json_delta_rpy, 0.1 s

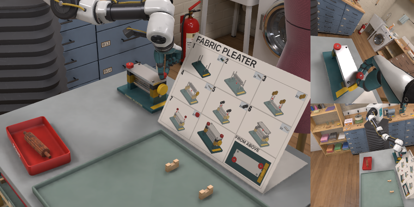R 536 -416 114, 0 1 -100, 29 96 1, 20, tips 15 29 124, 24 64 126, 6 63 125, -10 40 66, -21 39 59. Base. Camera 434 -1702 786, 5 85 -52, 100 -6 0

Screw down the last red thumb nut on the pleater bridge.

{"arm": {"position": {"x": -0.3, "y": -0.2, "z": 0.1}, "grip": 0.14, "thumb": {"thumb_x": 0.6, "thumb_y": 7.6, "thumb_z": -2.2}, "index": {"index_x": -0.4, "index_y": -3.9, "index_z": -0.8}, "middle": {"middle_x": 0.0, "middle_y": -4.5, "middle_z": -0.9}, "ring": {"ring_x": 0.0, "ring_y": -0.1, "ring_z": -2.2}, "little": {"little_x": -0.2, "little_y": -0.1, "little_z": -2.0}}}
